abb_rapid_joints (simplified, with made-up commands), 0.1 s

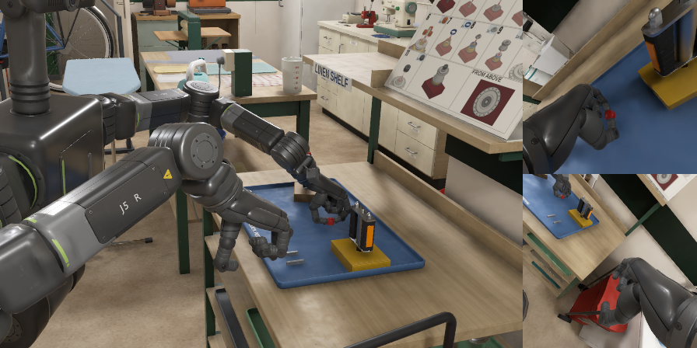R joints 106 67 -80 121 92 -71 21, 425 -216 223, 0 0 -100, 82 57 0, 32, tips 16 15 109, 15 80 110, 6 43 74, -10 40 66, -22 39 59. L joints 88 59 -98 97 50 -62 72, 559 351 20, 0 0 -100, -93 -36 0, 6, tips 18 -31 106, 18 -61 108, 6 -44 67, -10 -40 59, -21 -40 54. Torso joints 264. Base. Camera 495 -926 638, -8 93 -36, 100 9 1
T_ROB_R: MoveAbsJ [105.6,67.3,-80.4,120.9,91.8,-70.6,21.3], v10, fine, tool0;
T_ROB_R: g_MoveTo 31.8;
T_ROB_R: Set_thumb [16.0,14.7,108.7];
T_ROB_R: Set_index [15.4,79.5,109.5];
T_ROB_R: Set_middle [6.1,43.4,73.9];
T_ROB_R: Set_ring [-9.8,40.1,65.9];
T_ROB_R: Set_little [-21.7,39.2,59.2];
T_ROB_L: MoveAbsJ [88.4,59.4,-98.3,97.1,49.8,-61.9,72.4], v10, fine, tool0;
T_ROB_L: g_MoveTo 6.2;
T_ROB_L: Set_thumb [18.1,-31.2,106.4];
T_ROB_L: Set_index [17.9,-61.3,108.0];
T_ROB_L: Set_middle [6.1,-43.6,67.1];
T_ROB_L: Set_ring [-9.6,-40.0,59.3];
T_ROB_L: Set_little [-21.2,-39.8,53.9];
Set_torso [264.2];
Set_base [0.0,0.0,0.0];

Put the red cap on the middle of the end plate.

T_ROB_R: g_MoveTo 32.2;
T_ROB_R: Set_thumb [15.9,14.6,108.7];
T_ROB_R: Set_index [15.3,79.6,109.5];
T_ROB_R: Set_middle [6.7,43.9,74.1];
T_ROB_R: Set_ring [-9.9,40.1,65.9];
T_ROB_R: Set_little [-21.6,39.2,59.3];
T_ROB_L: MoveAbsJ [91.6,57.4,-96.1,97.5,52.9,-67.0,71.0], v200, fine, tool0;
T_ROB_L: g_MoveTo 0.0;
T_ROB_L: Set_thumb [18.6,-37.8,103.5];
T_ROB_L: Set_index [19.5,-53.4,104.2];
T_ROB_L: Set_middle [6.1,-43.6,65.4];
T_ROB_L: Set_ring [-9.6,-40.6,57.5];
T_ROB_L: Set_little [-21.0,-40.3,52.9];
